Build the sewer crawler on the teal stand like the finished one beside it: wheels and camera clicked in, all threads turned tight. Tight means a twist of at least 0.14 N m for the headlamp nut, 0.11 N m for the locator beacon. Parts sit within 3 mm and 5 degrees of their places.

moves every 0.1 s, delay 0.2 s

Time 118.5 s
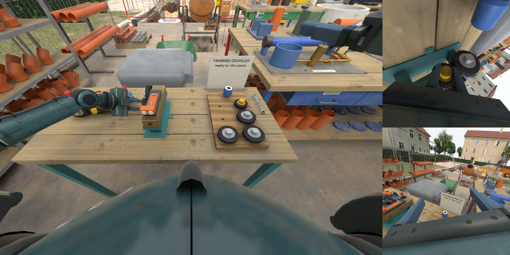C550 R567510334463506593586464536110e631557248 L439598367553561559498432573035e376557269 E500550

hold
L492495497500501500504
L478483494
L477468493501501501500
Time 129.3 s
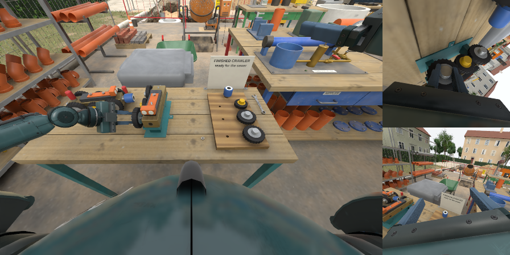C550 R567510334463506593586464536110e631557248 L437598346559559556498432573026e368549252 E500550

L511499500
L506499500
hold
L505499500
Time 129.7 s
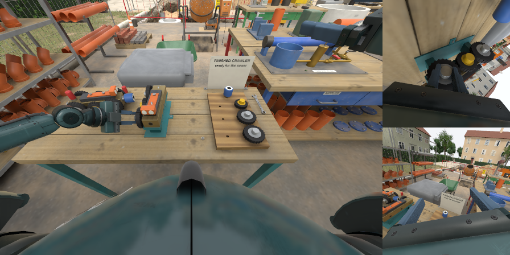C550 R567510334463506593586464536110e631556248 L440598346558559556499432573026e369550254 E500550

hold
L506499500
L511498500500501498500
L517498499500502497500
L524498499500503496500
L529498499501504495500
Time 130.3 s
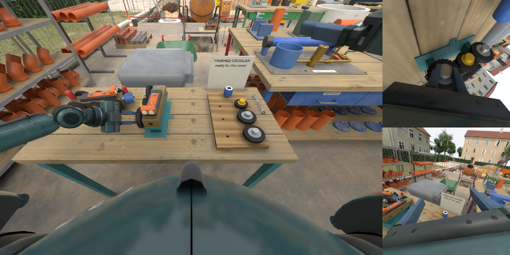C550 R567510334463506593586464536110e631557249 L440598346558559556498432573026e369550254 E500550

L530498499
L528498499
L520498499500503497500
L511498499500502498500
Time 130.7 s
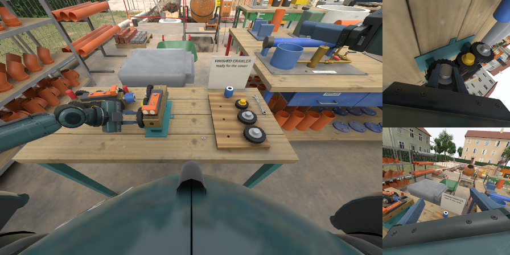C550 R567509334464506593586463536110e632557249 L442598346558559556498432573026e370550254 E500550

L505498499500501499500
L500498500
L499499500
L499499500500500500500
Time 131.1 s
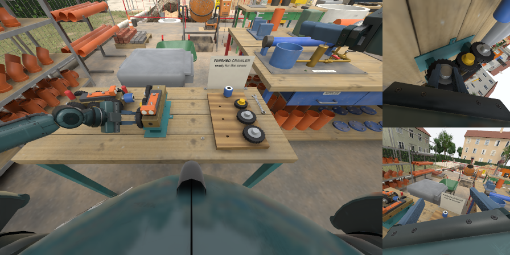C550 R567510334463506593586464536110e631556248 L440598346558559556498432573026e369550253 E500550

hold
hold
hold
hold
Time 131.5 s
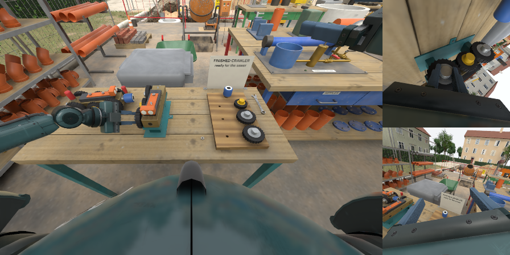C550 R567510334463506593586464536110e631556248 L440598346558559556498432573026e368550253 E500550

R498500500500499500500
R493501499500496500500
R486503498500493500500
R478504497500489501500
R472504496500486501500
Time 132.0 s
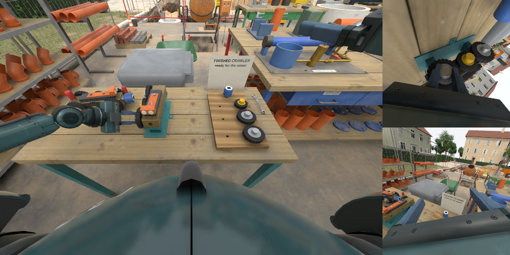C550 R564510334460506591584464540110e631556249 L440598346558559556498432573026e368550253 E500550

R467503494501483502500
R464501491502480505500
R463498489503479507500e497505509
R464495487503479510500e498501507
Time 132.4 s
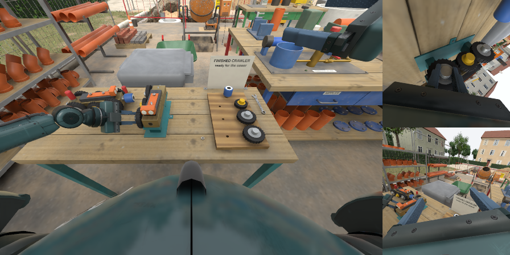C550 R552512331440504580574465557110e630557251 L440598346558559556498432573026e368550253 E500550

R467491487504480513500e498500508
R473487490504482516500e498501509
R480485495503486519500e497501510
R487484502501491522500e497500511
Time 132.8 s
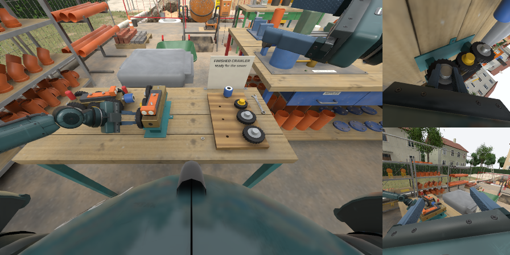C550 R536508326418486555557475578110e629557255 L440598346558559556498432573026e368550253 E500550

R495487511498496523500e497500511
R503492522495502522500
R509501531492508520500e497499511
R513514539488513518500e497499511
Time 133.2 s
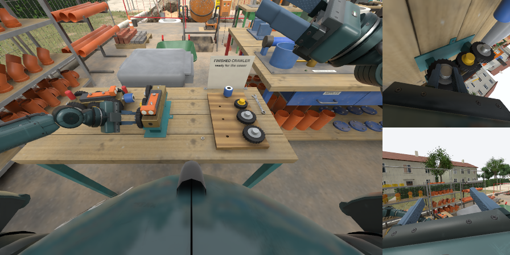C550 R533503331424460551557496582110e628556259 L440598346558559556498432573026e368550253 E500550

R517529546484517513500e497497510
R519542547481520507500e497495510
R520556545477522502500e499495509
R521567538475521497500
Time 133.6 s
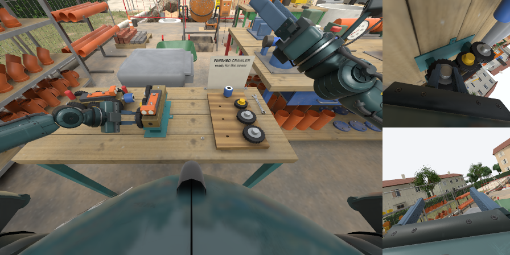C550 R539512347444459572570522568110e627556264 L440598346558559556498432573026e368550253 E500550

R521574529473520492500
R521578520472518488500
R521578509472516485500e498494508
R521574499473513484500e498493507
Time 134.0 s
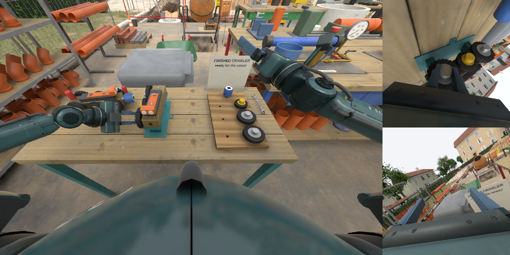C550 R548541363469495595588535531110e625554268 L440598346558559556498432573026e368550253 E500550

R520568492475510484500e498495506
R519560488477507485500e498496505
R517549485479505486500e499496504
R514538484482504488500e499497504
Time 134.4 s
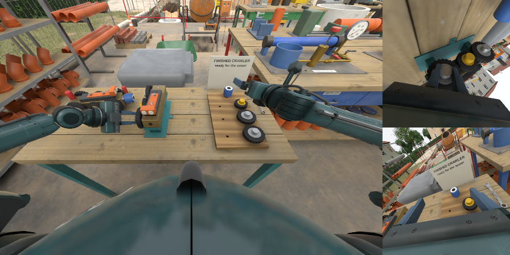C550 R558576361492540591599516501110e625551270 L440598346558559556498432573026e368550253 E500550

R511529486486503491500e500497503
R508519490491502494500e500497502
R505510495495501497500
R501503498498500499500
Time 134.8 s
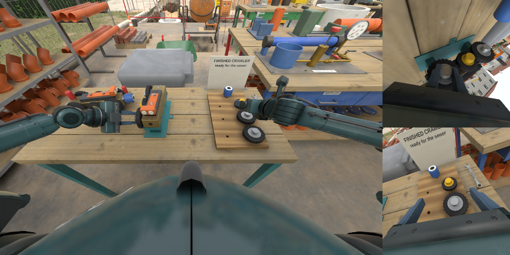C550 R562589356503558581600502495110e624550272 L440598346558559556498432573026e368550253 E500550

hold
hold
hold
hold
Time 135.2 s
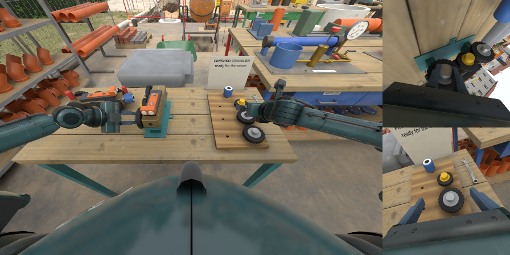C550 R563590355504561579600500495110e624550272 L440598346558559556498432573026e368550253 E500550

R504517510500500500460 L497499500500500500517
R507533518500500500460 L494498499
R505533515500500500460 L481492497500500502500
R501521508500500500460 L468487496501501505500
R500509503500500500461 L459485504502502513500
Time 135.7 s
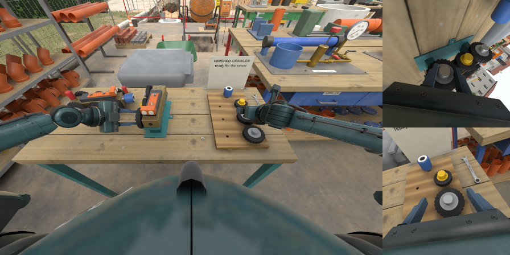C550 R565602361504561579600500495082e622554273 L434596345557560556500432573043e368548251 E500550

R500503501500500500460 L455487512503503522500
R501501501500500500460 L454488518504504527500
R500500500500500500460 L455489519505504529500
R500500499500500500460 L455489520505504530500
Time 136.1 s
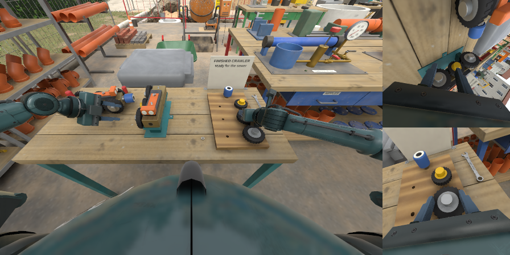C550 R565603362504561579600500495051e622555274 L417591349541571557522432570043e367544249 E500550

R500500500500500500460 L454488520504504530500
R500500500500500500467 L455487520504504529500
L455487520505504529500
L455487520505504529500
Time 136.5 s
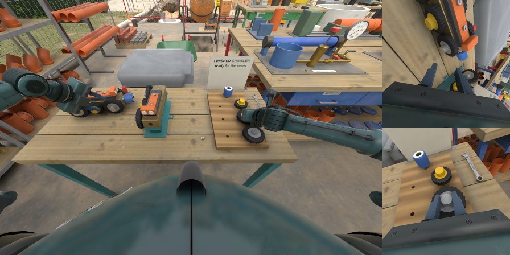C550 R565603362504561579600500495027e622555274 L397585358511580560555445563043e368544254 E500550

L455486520505504530500
L456485520505504530500e503499510
L456484520505504529500e502497507
L459485519504504527500
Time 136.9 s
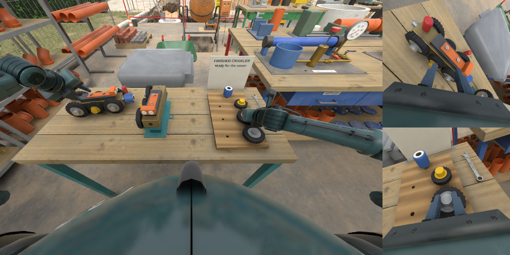C550 R565603361504561579600500495027e622555274 L378579366480573565578471556043e369544258 E500550

L465487516504504523500
L476491511503503517500
L486494507502501510500
L494497503501500504500
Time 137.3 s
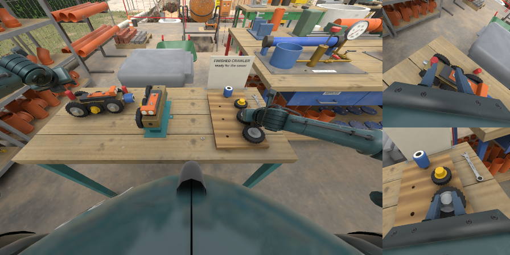C550 R565603361504561579600500495027e622555274 L362574373461560570586497551043e370544261 E500550

hold
hold
L500501500500500500500
R500497500
R500487501
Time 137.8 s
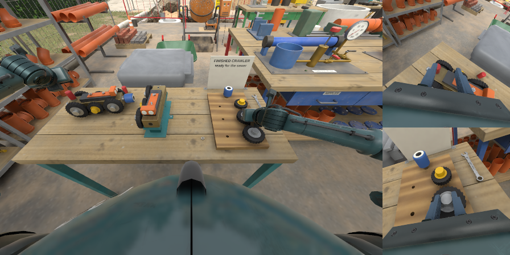C550 R565603361504561579600500495027e622555274 L361573374458558570586500551043e370544261 E500550

R499474502500500501500
R491465505499502505500
R481464509496504510500
R468478516493507517500
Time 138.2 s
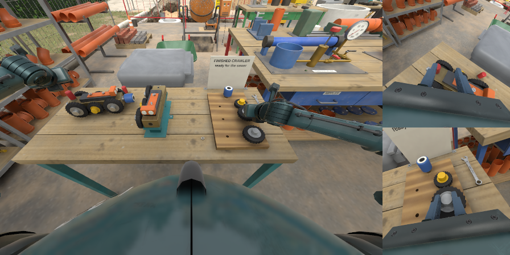C550 R564594362503562579600503494027e622552275 L361573374458558570586500551043e370544261 E500550

R458493521491510523500
R453500523490510525500
R452500524490510526500
R452500524490511526500
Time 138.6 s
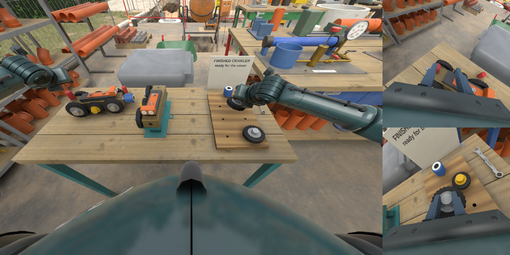C550 R544589372489572568591536477027e612554288 L361573374458558570586500551043e370544261 E500550

R452501523490511526500
R452500523490510526500e467508521
R452499524491510526500
R452498525491511526500
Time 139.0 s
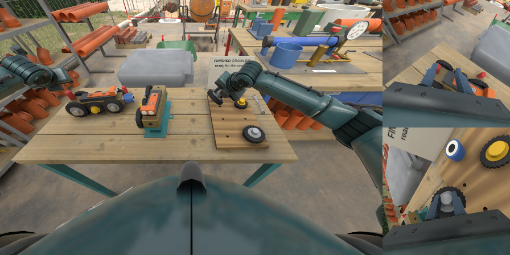C550 R525589381473575560569559458027e597558299 L361573374458558570586500551043e370544261 E500550

R452499524490511527500 L500500500
R453498525490510527500
R454499525490510526500
R457498523491510524500
